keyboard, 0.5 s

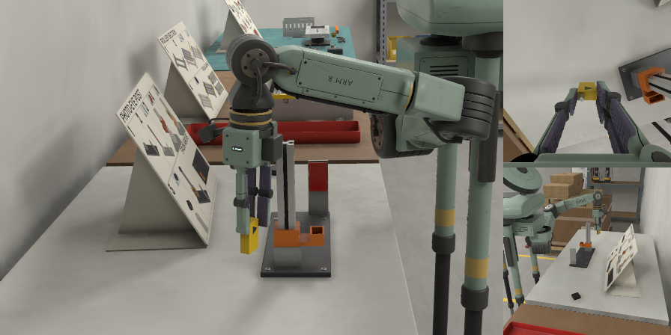R -20 437 1168, -5 100 0, 45 2 89, 31. Base. Camera 583, -1 29 96, 100 4 0

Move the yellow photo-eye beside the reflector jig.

> d27 f68 w4 q1 l2 x11
